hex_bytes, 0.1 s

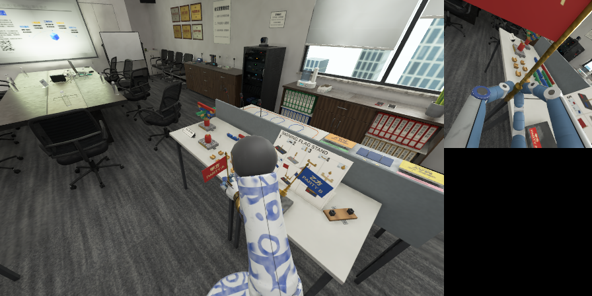R 37 607 592, -25 29 93, 96 -7 28, 9, tips 0 -16 147, 10 6 144, -8 7 144. Base. Camera 800, 0 58 82, 100 0 0

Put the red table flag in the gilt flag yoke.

85385F85B6BD7E785AFFF800800800800800800800800800800800800
